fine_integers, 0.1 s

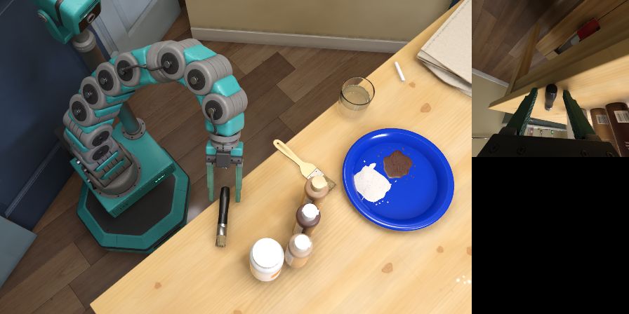R 492 170 916, 46 -45 -76, 70 71 0, 52. Camera 790 12 1945, -32 22 -92, 65 76 -4
49196,16976,91581,9381,22854,-3446,5200

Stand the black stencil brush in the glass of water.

49255,16933,91608,9376,22855,-3461,1200
